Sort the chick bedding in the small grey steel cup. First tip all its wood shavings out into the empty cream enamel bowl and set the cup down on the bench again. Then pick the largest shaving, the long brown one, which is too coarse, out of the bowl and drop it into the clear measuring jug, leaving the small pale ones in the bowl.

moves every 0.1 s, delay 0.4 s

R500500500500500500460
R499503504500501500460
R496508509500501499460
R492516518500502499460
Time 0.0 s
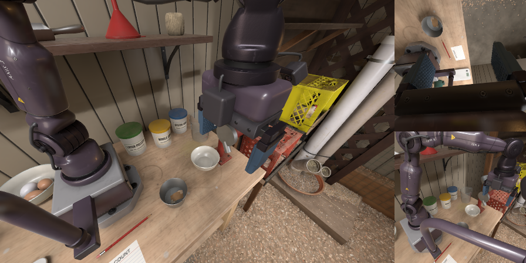C539 R510538292500600500560500420094e438484310

R489525527500504499460
R487530533500505499476
R485533536500505498500
R484534538500505498500
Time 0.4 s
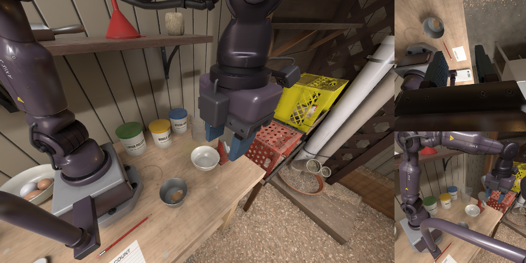C539 R509541295501600500559499419035e436483311

R484534538500505498500
R484533538500506498500
R484534538500506499500
R485534537500505499500
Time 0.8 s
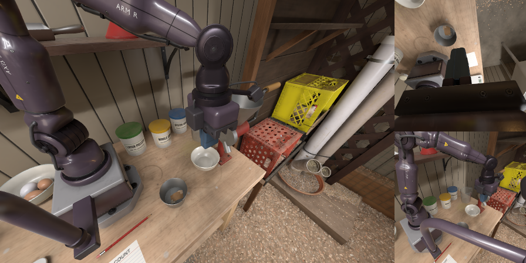C539 R503555310503600500553498415000e431481314

R485534537501505498500
R486535537501505498500
R489537536500505499500
R494540534500504499500
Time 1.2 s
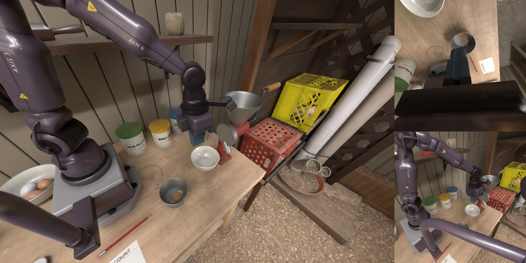C539 R496570326505600499545496411000e430481317

R499542531
R504542527500501499500
R508541523
R509535517
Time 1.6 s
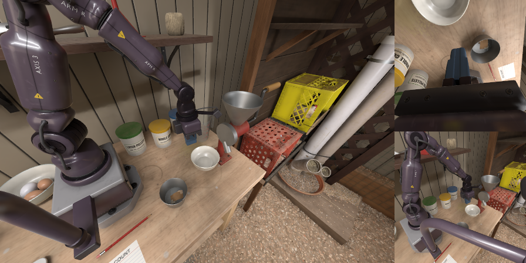C539 R491586342508600498539495408000e436483323

R507525511501500500500
R504513506
R502504503
hold
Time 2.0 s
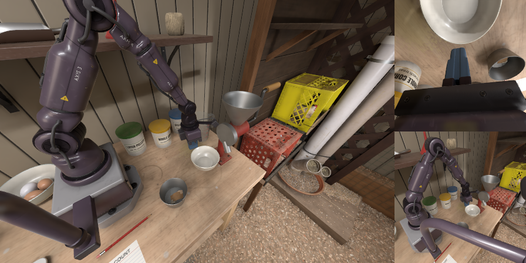C539 R493604353509600498537495407000e451492333

hold
R500501499
R502508499
R505515499
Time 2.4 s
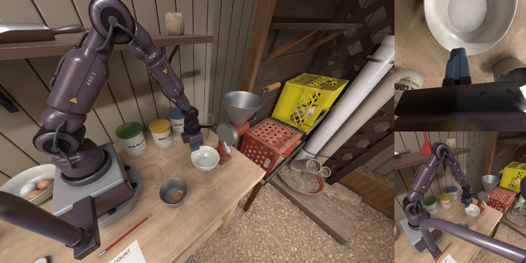C539 R495609356509600499537496407000e456497337

R506521500
R506525500
R502523500
R497517501
R493509501
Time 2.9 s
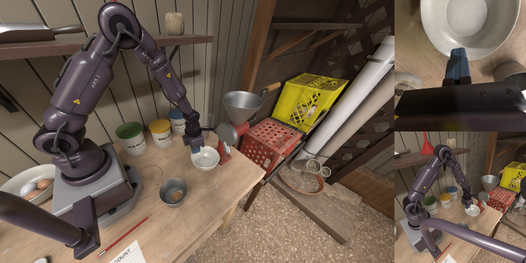C539 R496613355509600499537496407000e458499338

R489503501
R483500502
R477500503
R473500504
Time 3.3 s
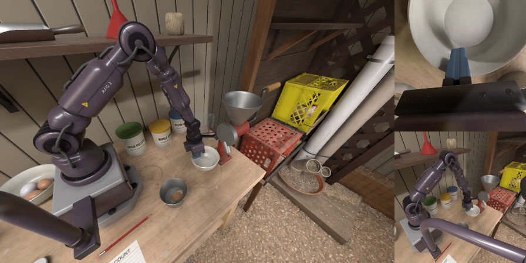C539 R496622356509600499537496407000e463506341

R470501504
R469500504
R470500504
R475501504
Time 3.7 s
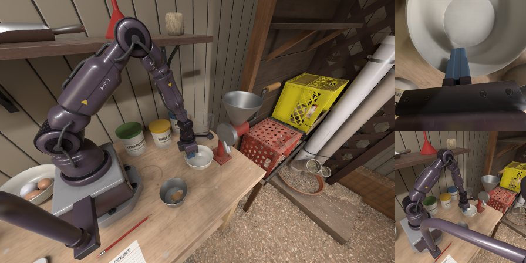C539 R488622357509600499537496407000e461504344

R480501503
R489500501
hold
hold
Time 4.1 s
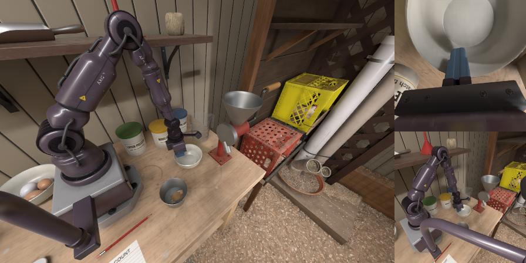C539 R475622359509600499537496407000e454502349

R501494500
R502485500
R503473498500501500500
R503467494499503500540
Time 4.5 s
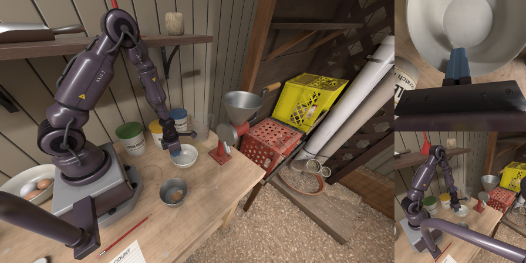C539 R471622359509600499537496407000e451501352

R504475483497508501500
R504487472496513502500
R505496466495516502500
R505499466495517502500
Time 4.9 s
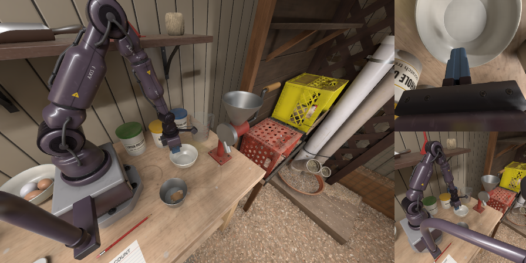C539 R472614358509600499536496407000e448496347

R505501466495517502500
R505501466495516501500
R505501468495515501500
R504500472496513502500
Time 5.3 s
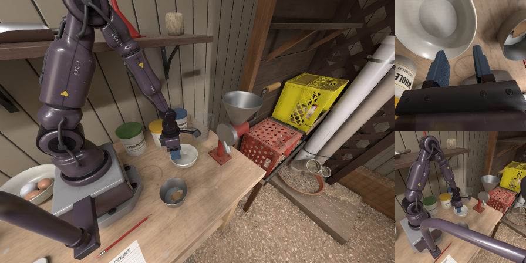C539 R474609346505599491518490402040e444491341

R503500479497510501500
R502500486498507500500
R501500493498503500500
hold
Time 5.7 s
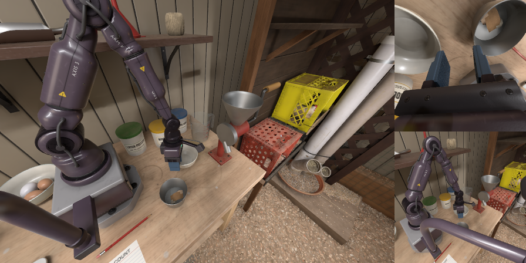C539 R476609332500599484494484401040e447491338

hold
R500506499
R500512498
R500518497
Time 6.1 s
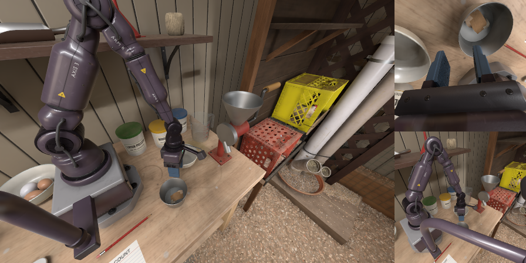C539 R477609327498598481486481403040e449492337

R499521496
R499522496
R499522496
R499519496
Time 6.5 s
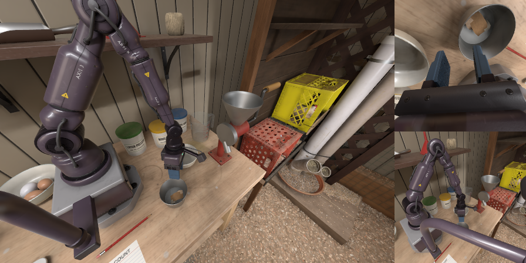C539 R477612326498598481486481403040e451494338

R500514497
R500507499
R500502500
hold
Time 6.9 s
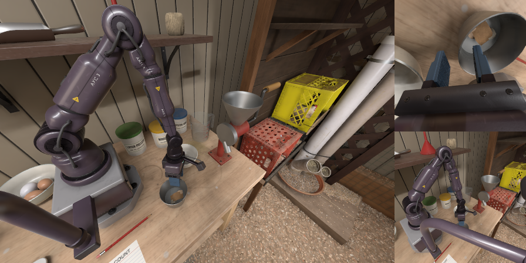C539 R476622325498598481486481403040e459501341

R500500500500500500460
hold
hold
hold
hold
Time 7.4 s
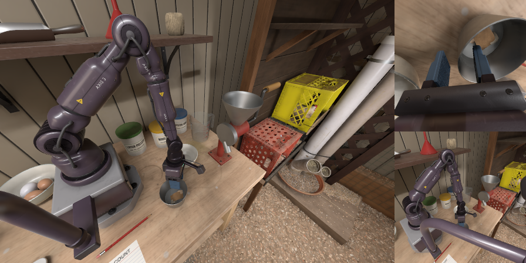C539 R476625324498598481486481403040e462504341

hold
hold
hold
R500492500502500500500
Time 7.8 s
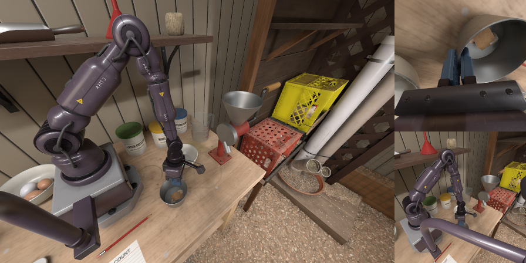C539 R476625324498598481486481403007e462504341

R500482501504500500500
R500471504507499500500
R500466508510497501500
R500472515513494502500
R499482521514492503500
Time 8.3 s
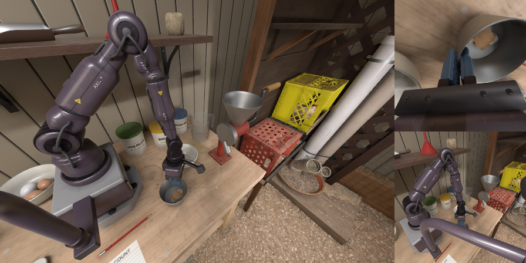C539 R476623324498599483486483402007e461503340

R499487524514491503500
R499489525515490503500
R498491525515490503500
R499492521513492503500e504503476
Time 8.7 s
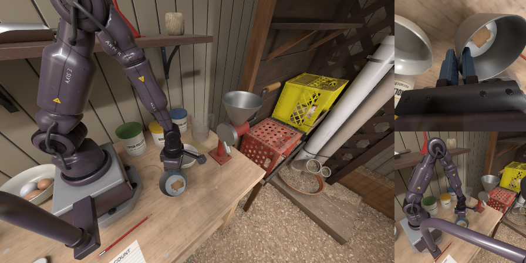C539 R476610329497600499493499400011e453492326

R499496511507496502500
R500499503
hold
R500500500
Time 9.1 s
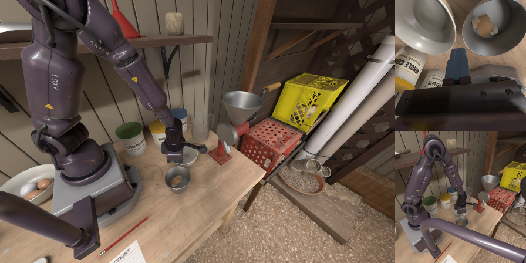C539 R476606340491598519507520402000e452490314

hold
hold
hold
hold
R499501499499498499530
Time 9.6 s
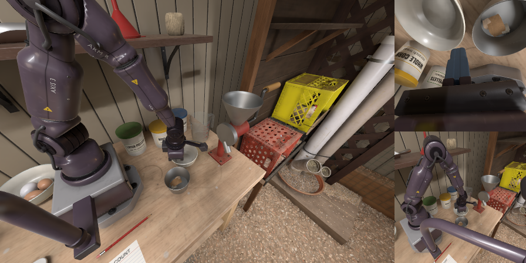C539 R476605342489597523509524403000e452491311

R498502499497495498500
R496502498495492497500
R495503497493489495500
R494504496492487494500
R493505496491486494500
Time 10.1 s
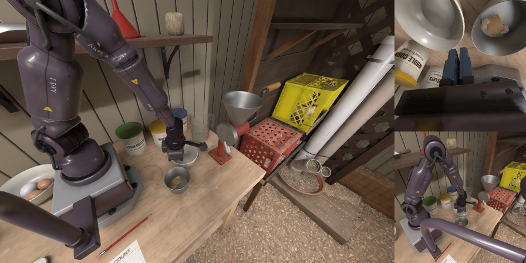C539 R475605341490597522511523403015e452491311

R494505496490486494500
R494505496490487494500
R494504496491486494500
R494504496491486495500
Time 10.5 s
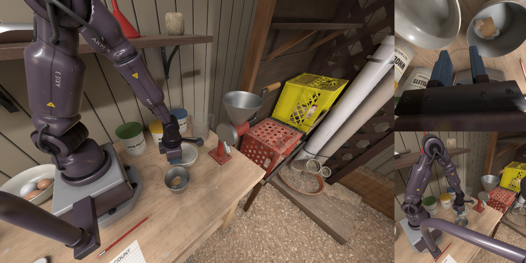C539 R473607340494599510529511405030e451490317

R495504497492487495500
R495504497492488495500
R496503498494491496500
R497501499496494497500
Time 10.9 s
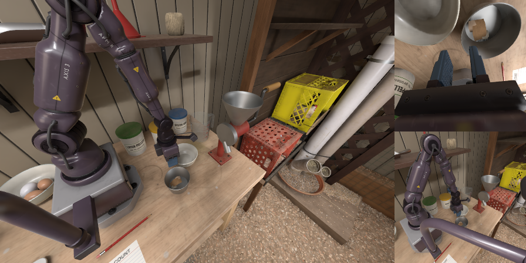C539 R470609338503600495548494413030e447489329

hold
hold
hold
R501508499
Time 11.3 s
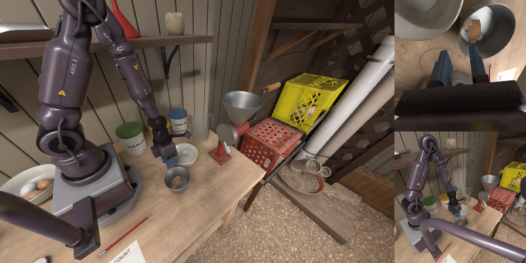C539 R468610337511598486561482422030e443490340

R502517497
R503524496
R503526496
R502524497
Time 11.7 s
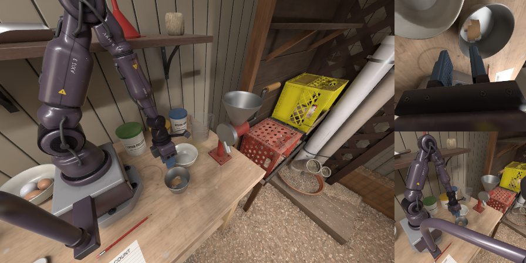C539 R468610337512598485561481423030e442490342

R502519498
R502511498
hold
R500500500
